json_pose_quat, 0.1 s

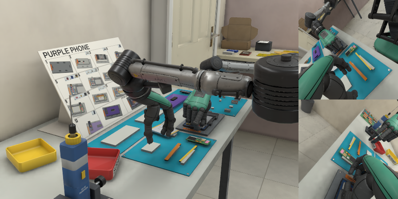R 513 75 862, 2 4 -100, -1 100 4, 10, tips 17 30 105, 17 66 108, 6 43 74, -9 41 66, -21 39 60. L 549 298 924, 0 0 -100, 21 98 0, 49, tips 15 -15 124, 23 -79 125, 6 -79 125, -10 -40 66, -22 -39 60. Base. Camera 217 945 1263, 46 -83 -31, -87 -49 1
{"right": {"position": [0.513, 0.075, 0.862], "rotation": [0.008, -0.004, 1.000, 0.019], "gripper": 0.010, "thumb": [0.017, 0.030, 0.105], "index": [0.017, 0.066, 0.108], "middle": [0.006, 0.043, 0.074], "ring": [-0.009, 0.041, 0.066], "little": [-0.021, 0.039, 0.060]}, "left": {"position": [0.549, 0.298, 0.924], "rotation": [0.002, 0.107, 0.994, 0.000], "gripper": 0.049, "thumb": [0.015, -0.015, 0.124], "index": [0.023, -0.079, 0.125], "middle": [0.006, -0.079, 0.125], "ring": [-0.010, -0.040, 0.066], "little": [-0.022, -0.039, 0.060]}, "base": [0.000, 0.000, 0.000]}

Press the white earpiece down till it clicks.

{"right": {"position": [0.513, 0.071, 0.874], "rotation": [0.007, -0.004, 1.000, 0.015], "gripper": 0.016, "thumb": [0.018, 0.024, 0.110], "middle": [0.006, 0.043, 0.075], "ring": [-0.010, 0.041, 0.066]}, "left": {"position": [0.550, 0.298, 0.925], "thumb": [0.015, -0.014, 0.124], "little": [-0.021, -0.039, 0.060]}}
